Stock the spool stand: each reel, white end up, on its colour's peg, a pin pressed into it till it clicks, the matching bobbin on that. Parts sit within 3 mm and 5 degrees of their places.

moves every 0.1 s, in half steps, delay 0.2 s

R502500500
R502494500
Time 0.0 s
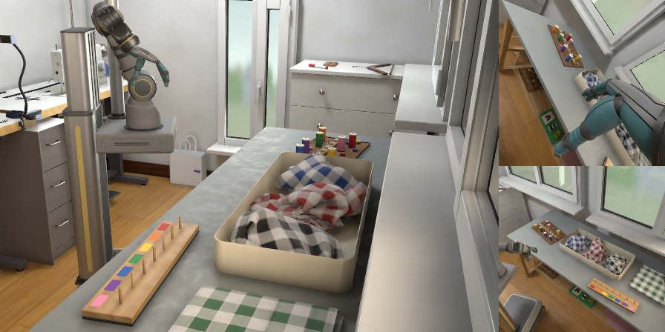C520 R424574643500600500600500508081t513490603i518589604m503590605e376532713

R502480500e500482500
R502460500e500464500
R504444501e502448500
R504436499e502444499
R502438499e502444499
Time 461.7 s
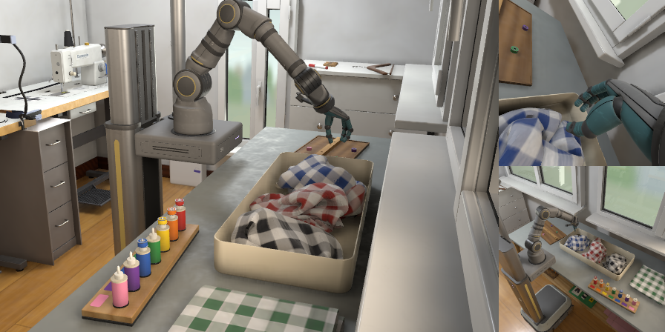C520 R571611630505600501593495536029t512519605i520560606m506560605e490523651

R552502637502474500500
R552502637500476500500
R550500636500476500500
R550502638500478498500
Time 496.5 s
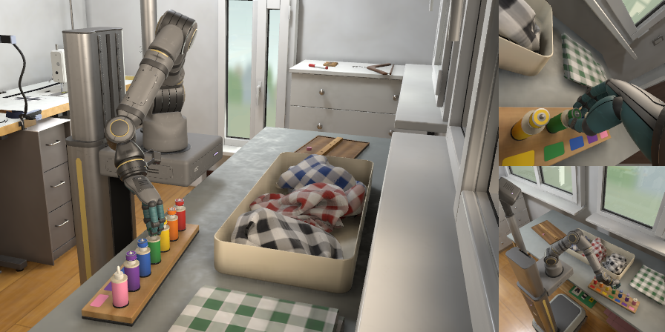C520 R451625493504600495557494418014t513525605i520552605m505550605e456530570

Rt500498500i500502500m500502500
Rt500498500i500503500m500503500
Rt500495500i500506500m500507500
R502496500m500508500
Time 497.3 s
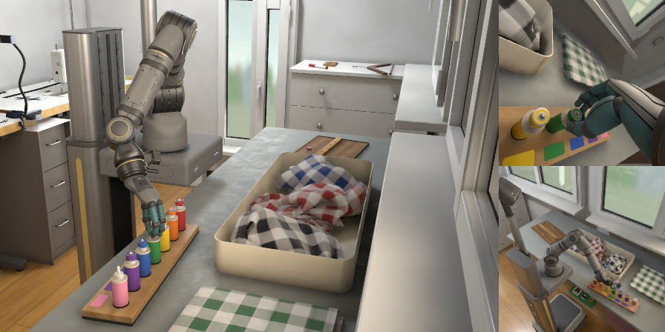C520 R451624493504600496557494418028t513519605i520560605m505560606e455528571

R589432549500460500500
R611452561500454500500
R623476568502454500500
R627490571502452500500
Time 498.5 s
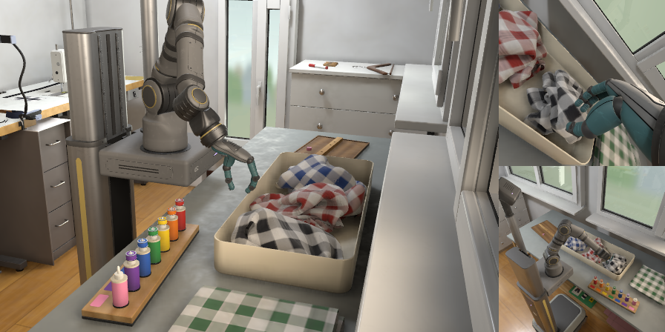C520 R502610521505600498596495471029t513519605i520560605m505560606e461519589

R620500588500462498500
R613502592502462499500
R610500597500464500500
R604500602500466500500e531508524
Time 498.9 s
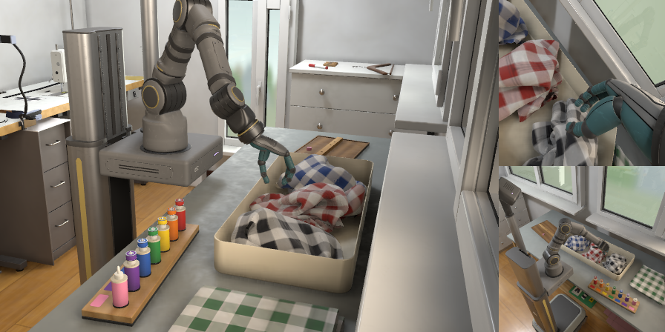C520 R522610535505600499600495493029t513519605i520560605m505560606e465520592

R597500609500466500500e530506528
R591502615500468500500
R581502621500468500500
R576500626500470498500
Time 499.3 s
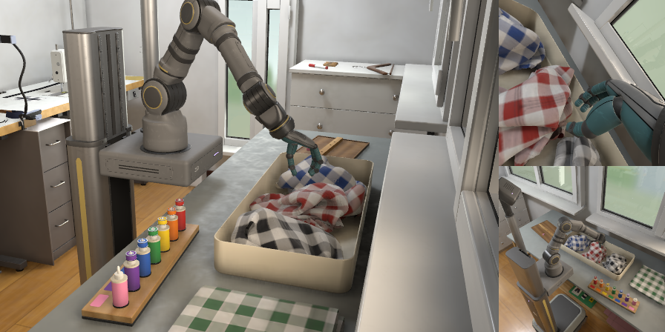C520 R539610552505600500599495513029t513519605i520560605m505560606e470521596

R566500630500472498500
R560500632502472499500
R550500636502474500500
R543500641500474500500
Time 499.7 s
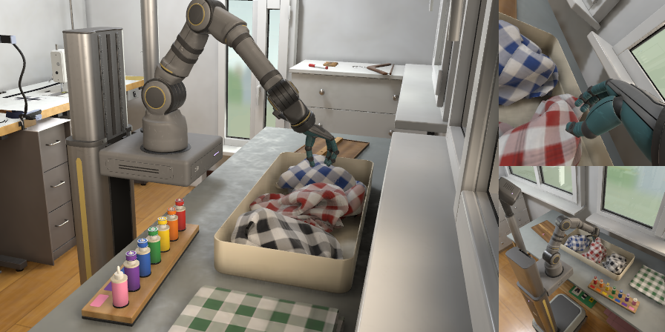C520 R550611570505600501596495528029t513519605i520560605m505560606e472521599

R534500643500476500500
R526502645500476500500
R517502645502476500500
R513502646502476500500
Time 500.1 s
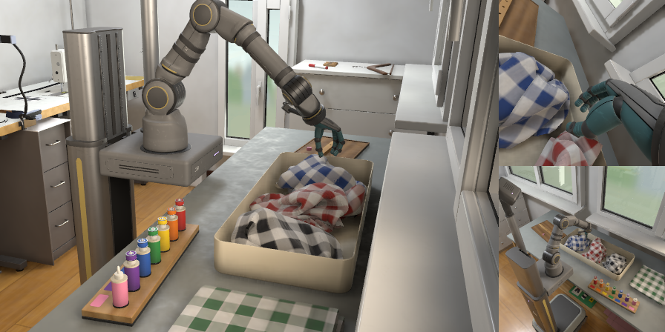C520 R558611596504600502590495543029t513519605i520560605m505560606e474521606

R507502646500476500500
R505500646500478500500e504502542
R501502645500478498500e505504545
R501500646500478498500
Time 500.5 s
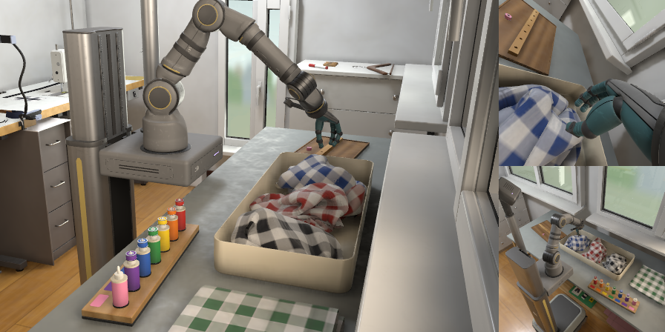C520 R560611620504600503584495555029t513519605i520560605m505560606e474521611

R499502646500478500500
R501500646500480500500
R501500646502480500500
R501502646502482500500
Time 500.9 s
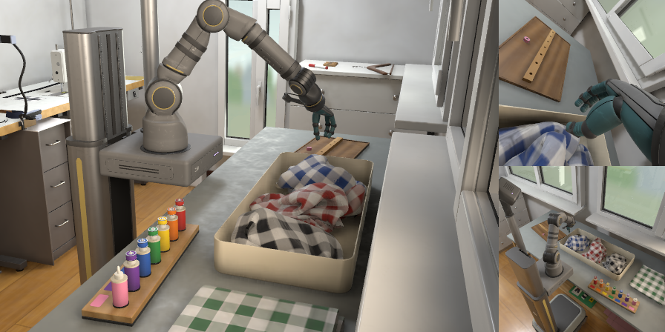C520 R560612644504600503576495565029t513519605i520560605m505560606e476522619

R499502644502482500500
R499502646500482498500
R499504644500484498500
R501508645500484498500
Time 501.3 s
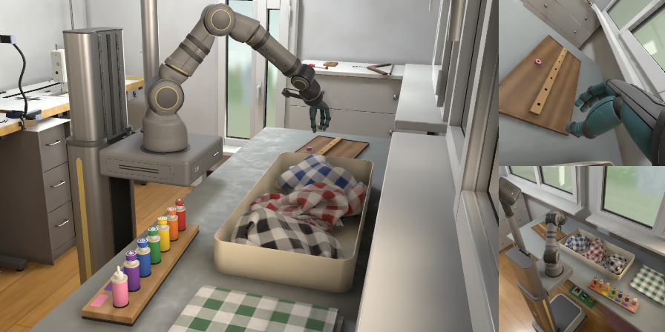C520 R560612668503600504569495572029t513519605i520560605m505560606e479526628

R501516643500486500500
R500528640500486500500
R500548634502486500500e522576576
R499570621502488499500
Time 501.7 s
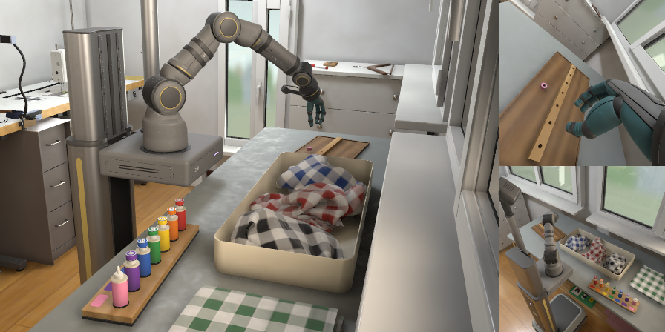C520 R560614692503600503562496578029t513519605i520560605m505560606e482534639

R498594600502488499500
R500610574500490498500
R501606546
R502590523
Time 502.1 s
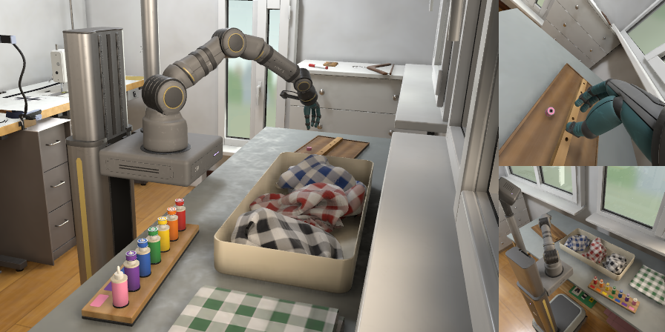C520 R559626712502600504557495582029t513519605i520560605m505560606e486549650

R500558508
hold
hold
hold
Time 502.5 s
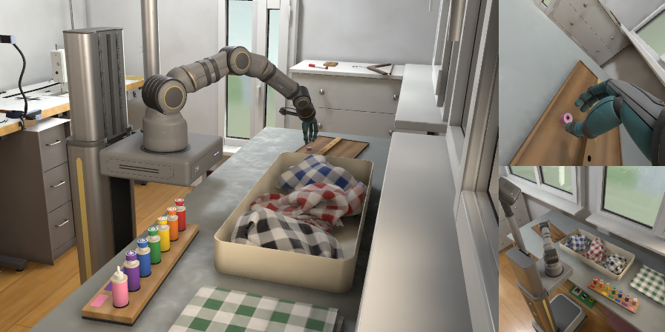C520 R559640717503600504555495583029t513519605i520560605m505560606e489558652

hold
R500498498
R502504499
R504514501502500500500
R504524501
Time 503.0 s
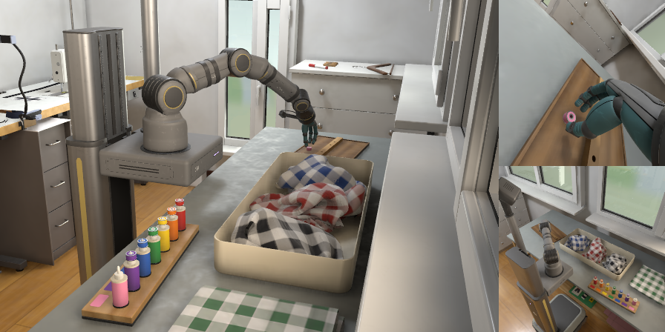C520 R560640717503600504555495583029t513519605i520560605m505560606e489558652

R502526500
R500522498
R500512498
hold
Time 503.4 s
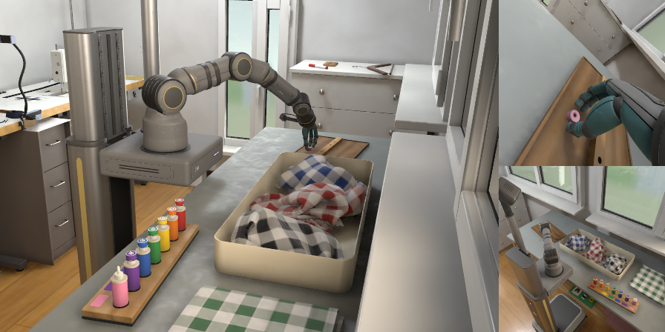C520 R560644717502600505555495583029t513519605i520560605m505560606e490561651

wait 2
Rt500506500i500495500m500494500
R500502498
Rt500506500i500495500m500494500
Rt500506500i500495500m500494500
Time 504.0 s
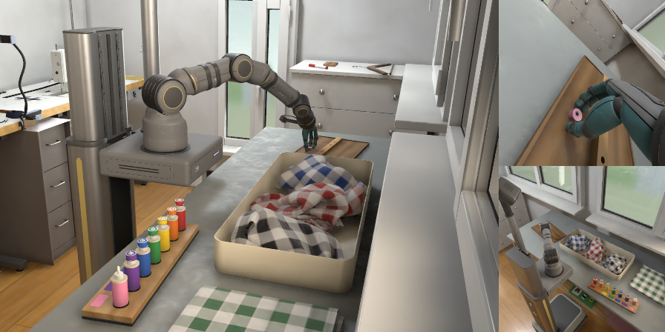C520 R560645717502600505555495583025t513520605i520558605m505558606e491562652

Rt500506500i500495500m500494500
Rt500506499i500495500m500494499
Rt500503499i500499500m500498499
Rt500507498i500498499m500498498
